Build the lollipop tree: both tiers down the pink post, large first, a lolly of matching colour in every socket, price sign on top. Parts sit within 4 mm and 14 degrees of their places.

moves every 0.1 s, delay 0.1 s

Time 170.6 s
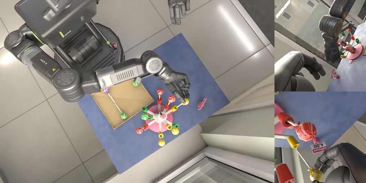C580 R546731282553516417544578544019t514530624i524565625m506564625r490543556l478541551e438698289 L536706358525587458507541591033t515477624i524429626m506429625r490460566l479461560e524719462

R498505500e501514495
R497503500e502510497
R497504500e500509497
R497504499e501510497
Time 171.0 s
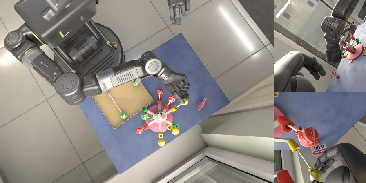C580 R545734281553517417545578545019t515530624i524566625m506563625r490543556l478541551e438702286 L536706358525587458507541591033t515477624i524429626m506429625r490460566l479461560e524718462

R497504499e501510497
R496504498e501509497
R496504498e501510497
R496503499e500510497
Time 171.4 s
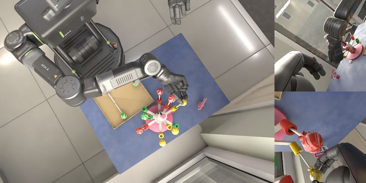C580 R545736281553517417544578545019t515530624i524566625m506563625r490543556l478541551e438706285 L536706358525587458507541591033t515477624i524429626m506429625r490460566l479461560e524718462

R496504500e501509498
R496504500
R496504500
R496504499
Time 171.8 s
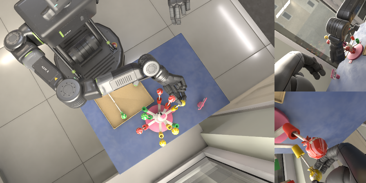C580 R544738281553517417544578545019t515530624i524565625m506564625r490543556l478541551e437708283 L536706358525587458507541591033t515477624i524429626m506429625r490460566l479461560e524718462

R497503499
hold
hold
hold
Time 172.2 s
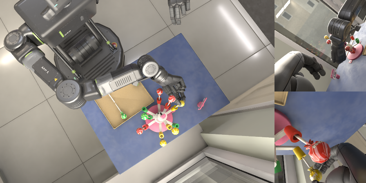C580 R543739280553517417544578545020t514529624i524566625m506564625r490543556l478541551e437709283 L536706358525587458507541591033t515477624i524429626m506429625r490460566l479461560e524718462

Rt501508498i499496499m500496498
Rt501500500i500500501m500499500
Rt500499500i500501500m500501500
Rt500499500i500502500m500502500
Rt500499500i500502500m500503500
Rt500498500i500503500m500503500
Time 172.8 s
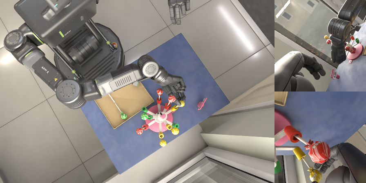C580 R543739280553517417544578545025t514527625i524568625m506566625r490543556l478541551e437709283 L536706358525587458507541591033t515477624i524429626m506429625r490460566l479461560e524718462

Rt501494500i500505500m500506500r500498504l500500502
Rt501495500i500503500r500499504l500499503
Rt500497500i500501500m500503500r500498507l501498506
hold
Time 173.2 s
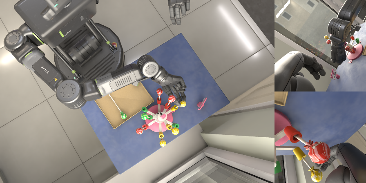C580 R543739280553517417544578545034t515522625i524572625m506571625r490542559l478541554e437709283 L536706358525587458507541591033t515477624i524429626m506429625r490460566l479461560e524718462

Rr500500503l500500503
Rr500500502l500500502
Rr500500502
Rt500501500
Rr500500501l501500501
R498498502
R494497507
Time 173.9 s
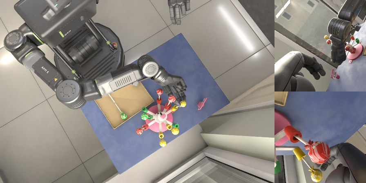C580 R543739280553517417544578545034t515522625i524571625m506571625r490541565l479539559e437709283 L536706358525587458507541591033t515477624i524429626m506429625r490460566l479461560e524718462

R489495514
R483491519504502501500
R480488521509503503500
R481486515514505505500
